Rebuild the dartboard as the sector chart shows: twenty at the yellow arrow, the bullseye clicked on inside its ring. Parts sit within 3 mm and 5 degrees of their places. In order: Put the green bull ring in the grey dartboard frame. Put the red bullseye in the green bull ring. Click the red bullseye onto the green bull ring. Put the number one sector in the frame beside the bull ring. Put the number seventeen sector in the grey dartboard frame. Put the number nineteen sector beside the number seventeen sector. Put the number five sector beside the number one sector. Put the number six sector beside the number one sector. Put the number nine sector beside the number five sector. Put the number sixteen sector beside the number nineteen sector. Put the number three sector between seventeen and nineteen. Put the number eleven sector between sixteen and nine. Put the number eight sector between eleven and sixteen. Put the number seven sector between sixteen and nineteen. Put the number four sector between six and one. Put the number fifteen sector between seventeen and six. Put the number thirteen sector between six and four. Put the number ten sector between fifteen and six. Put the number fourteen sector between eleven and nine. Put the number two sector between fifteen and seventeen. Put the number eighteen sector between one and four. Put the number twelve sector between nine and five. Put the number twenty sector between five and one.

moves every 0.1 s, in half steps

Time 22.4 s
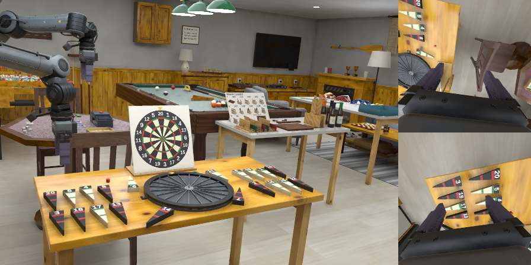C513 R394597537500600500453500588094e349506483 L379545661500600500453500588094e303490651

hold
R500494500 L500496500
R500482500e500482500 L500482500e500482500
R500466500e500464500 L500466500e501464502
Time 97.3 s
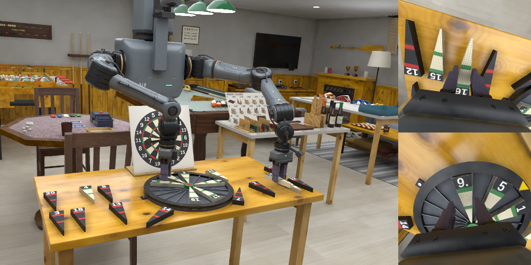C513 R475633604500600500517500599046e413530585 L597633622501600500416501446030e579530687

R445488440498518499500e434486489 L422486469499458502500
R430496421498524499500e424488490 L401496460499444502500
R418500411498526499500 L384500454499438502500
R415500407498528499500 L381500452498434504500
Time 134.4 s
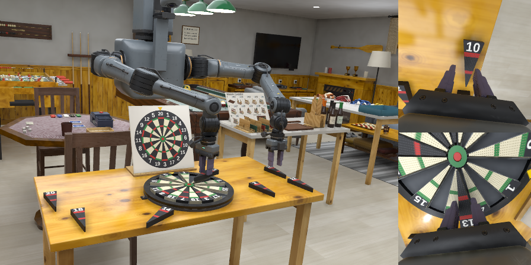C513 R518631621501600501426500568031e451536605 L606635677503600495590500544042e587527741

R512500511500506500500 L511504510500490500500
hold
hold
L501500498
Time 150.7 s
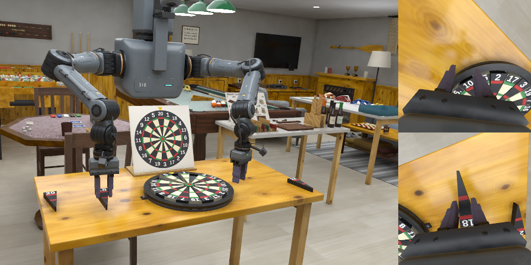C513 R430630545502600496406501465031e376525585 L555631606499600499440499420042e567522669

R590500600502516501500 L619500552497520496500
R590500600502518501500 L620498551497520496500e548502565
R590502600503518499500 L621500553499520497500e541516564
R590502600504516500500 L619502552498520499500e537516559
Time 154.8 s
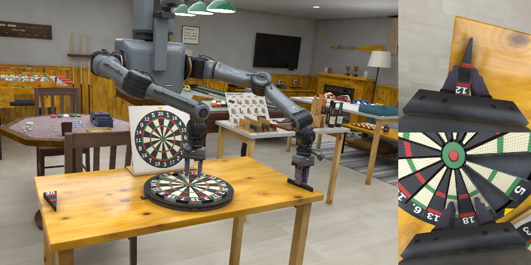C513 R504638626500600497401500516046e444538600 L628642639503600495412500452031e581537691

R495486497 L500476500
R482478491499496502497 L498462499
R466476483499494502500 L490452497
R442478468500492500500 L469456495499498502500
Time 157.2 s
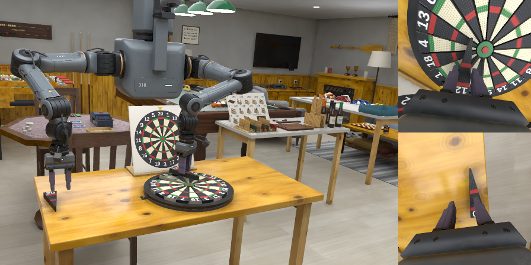C513 R382634559503600495412500453043e335527607 L491630617499600500450500413031e549533653

R469508482 L408502486502490501500e427508463
R487504491498498499500 L437502492500492500500e446506474
L462500494e467502485
L484500496499498502500
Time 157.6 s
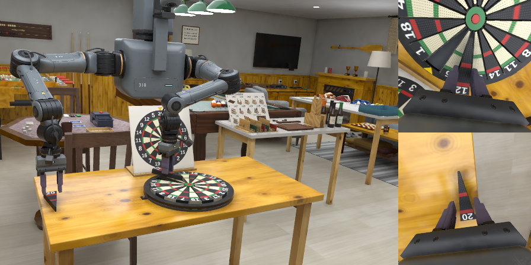C513 R378636557503600495413500451043e335527608 L476630615499600501455500411031e536534647

hold
L500500500
hold
L500502500
L500512500
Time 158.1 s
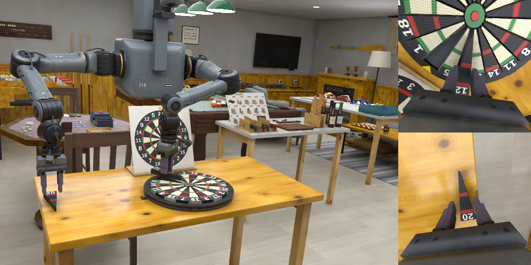C513 R378635557503600495413500451043e335527608 L476631615498600500456500410030e536534647

R500504500 L500524500500498500500
R499508502 L501528498
R499510502 L506524496
R500512500 L512516495
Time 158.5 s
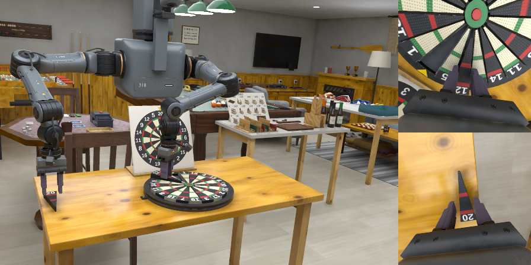C513 R378637557503600495413500451043e335528607 L476636614498600501456500410030e535537647

R500514500 L515508492
R499516502 L514502494
R500516500 L509502496
R500514500
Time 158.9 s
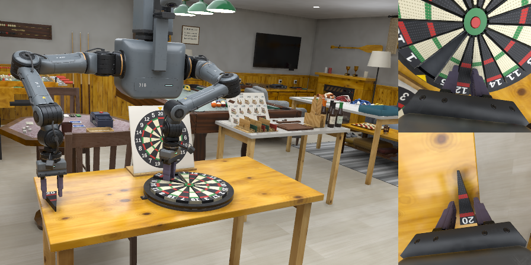C513 R378640557503600495413500451043e336529606 L479637613498600500457500410030e537538648

R500510500 L501502498499500497500
R500506500 L499502502496500494500
R500504500500502500485 L497502501496500494516
R500502500 L497502501497500496500
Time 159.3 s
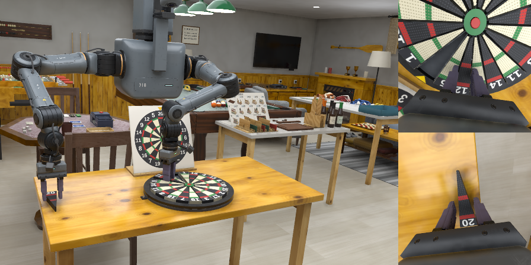C513 R378642557503600495412500452043e336529606 L479638613502600499456500410031e535538647

hold
hold
hold
hold
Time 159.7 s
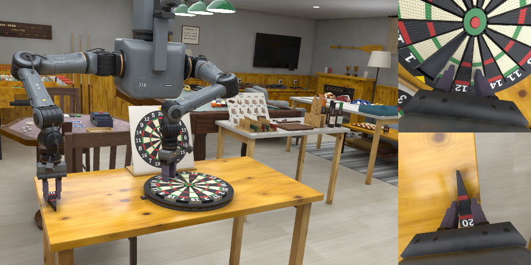C513 R378642557503600495412500452031e336529606 L479638613502600498457499410046e535538647

R500498500500500500496 L500498500
R500488500 L500488500
R500476500 L504474502
R502460501 L518460505
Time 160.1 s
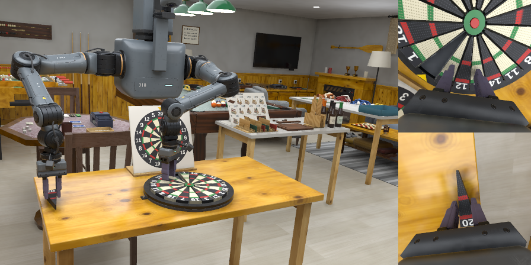C513 R378639557503600495412500452031e335529607 L479635613502600498456499410047e536536647

R509452505 L537450510e532450508
R526458515 L562446516e554430521
R544470527502500501500 L584450521502500501500
R568486542 L603464528
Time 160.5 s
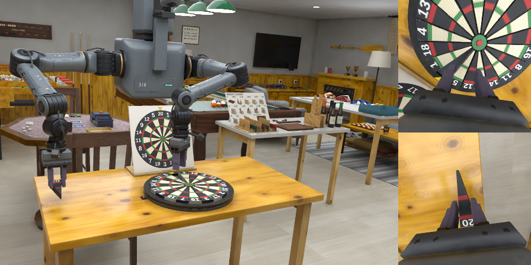C513 R383630560503600495412500452031e334526608 L492624617502600498457499410047e548524652

R587496554504500502500 L612480531
R600500563e544494458 L618492534
R606500566 L617498531502500501500
R607500567502500501500 L617500531e567488575
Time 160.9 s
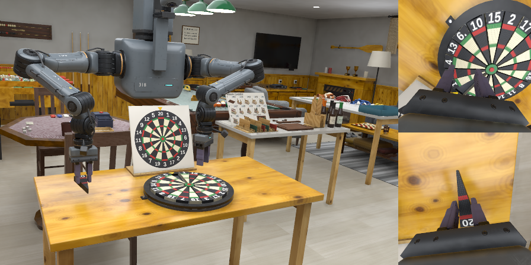C513 R405630573502600496412500452031e343526600 L517621624501600499457500410047e566521668

R607502568 L616500533e563488579
R609500567502500501500 L617500531e555490580
R607500568504500502500 L617502531502500501500e550502582
R609500567 L617500531
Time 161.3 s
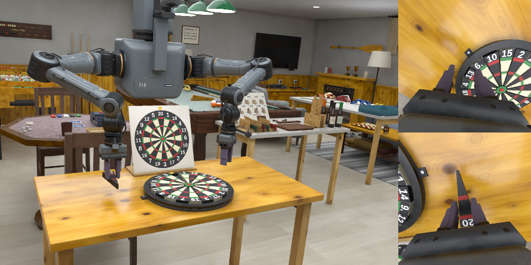C513 R428630589500600497412499452031e363527589 L543621631501600500457500410047e579520686

R609500567503500499500 L611500533
R607502568e619514474 L599500526500500500500
R607500567502502501500e625510481 L581500521
R607500567504502502500e630514493 L555500515
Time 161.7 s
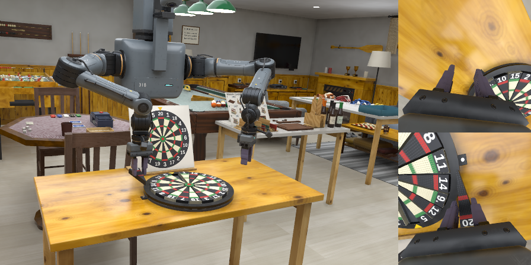C513 R452630604500600499412500453031e389530583 L565621637500600500456500410047e585520700

R607500567e629512503 L534500508500500500500
R607500567e623514514 L516500504
R604500565503500499500e627492525
R591502558e613484529
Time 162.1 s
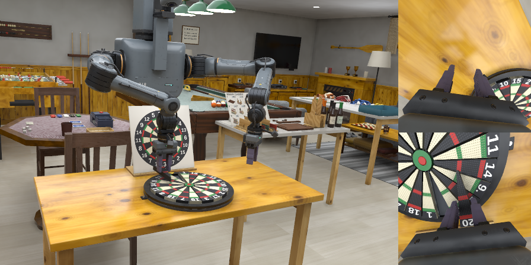C513 R475630619499600501412500453031e418531586 L569621638500600500456500410047e585519702

R574502545e584502530
R551500533e552510522
R531500518500500500500e531504514
R512502508
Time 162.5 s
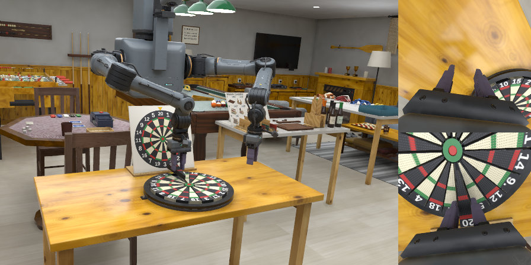C513 R487631627499600501412500453031e431532591 L569621639500600500456500410047e585519702

R504498502
hold
hold
R497512501503502499500
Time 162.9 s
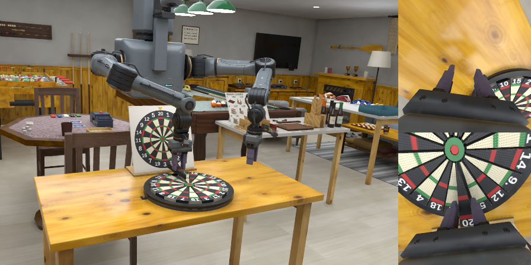C513 R488631627499600501412500453031e432532591 L569621639500600500456500410047e585519702

R497524501
R498528499
R503524495
R505516489
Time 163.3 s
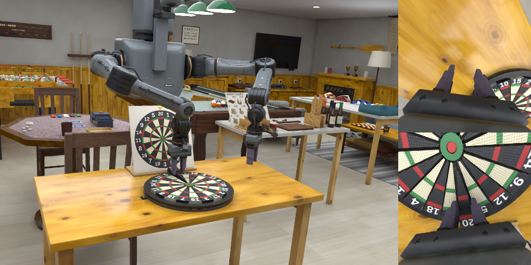C513 R488636626499600502411500454031e431535592 L569621639500600500456500410047e585519702

R507508486
R507502486
R505500491
R502502496498500499500
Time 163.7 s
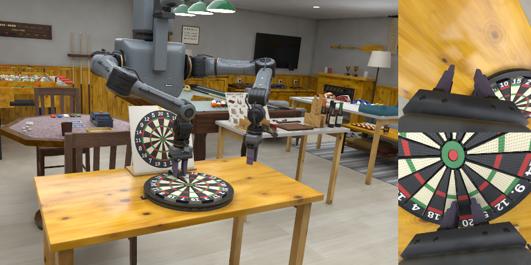C513 R489637624499600502411501454031e431536592 L569621639500600500456500410047e585519702

hold
R499502502496500498500
R499502502493500496515
hold
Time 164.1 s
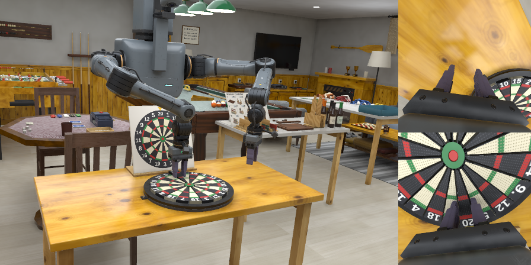C513 R489638624501600499411501454031e432536592 L569621639500600500456500410047e585519702

R499500502
R500500500
hold
hold
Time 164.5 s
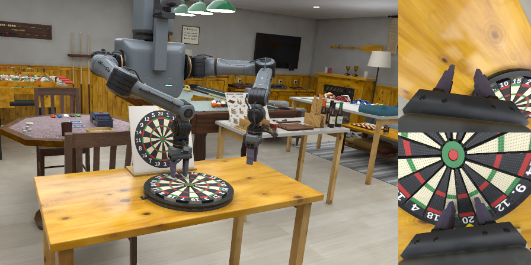C513 R489638624501600498411501454046e432536592 L569621639500600500456500410047e585519702

R500498500
R500488500
R497476496
R487460486
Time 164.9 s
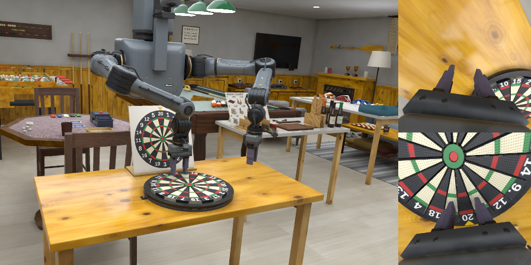C513 R488634624502600498411501454046e431534591 L569621639500600500456500410047e585519702

R473450473
R454446454
R439450439
R426466426e405460474
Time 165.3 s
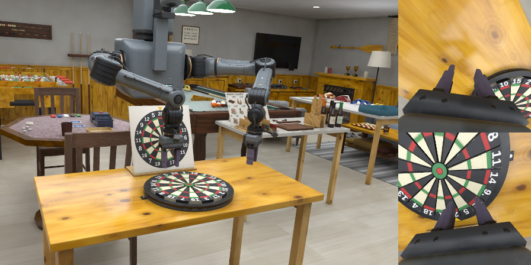C513 R478623612502600498411501454046e418526586 L569621639500600500456500410047e585520702

R417482417502500501500
R412492412
R413498415501500503500
R413500415
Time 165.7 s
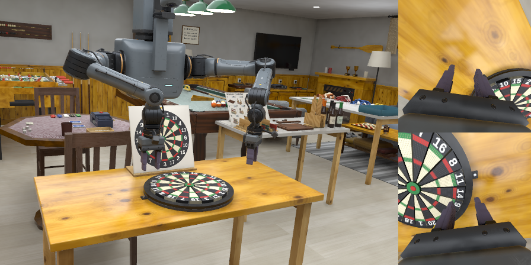C513 R459621593501600499411500454046e395522583 L569621639500600500456500410047e585520702

R414500413
R412500412e418488512
R417502417502500501500
R427500427
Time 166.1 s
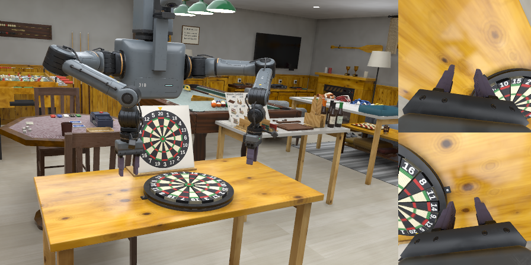C513 R440621574501600500411501454046e377520585 L569621639500600500456500410047e585520702

R440500442
R458500458499500502500
R474500476
R490500488
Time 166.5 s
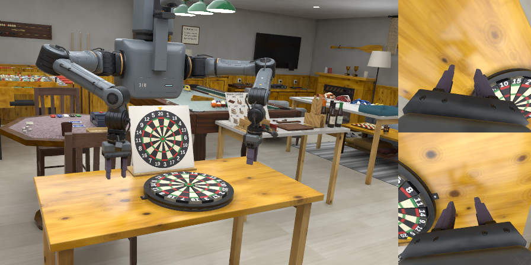C513 R432621567500600500411500454046e370520587 L569621639500600500456500410047e585520702

R497500496
hold
hold
hold
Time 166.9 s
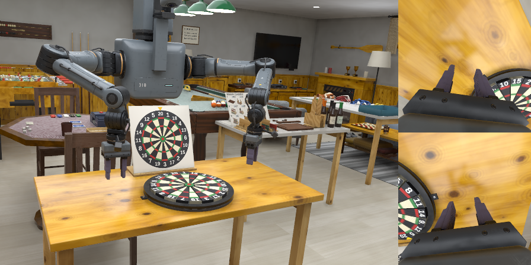C513 R432621566500600500411500454046e370520587 L569621639500600500456500410047e585520702

hold
hold
hold
hold
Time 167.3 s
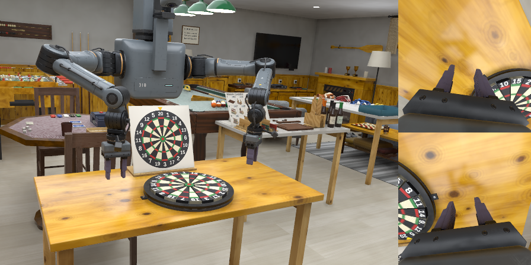C513 R432621566500600500411500454046e370520587 L569621639500600500456500410047e585520702

done
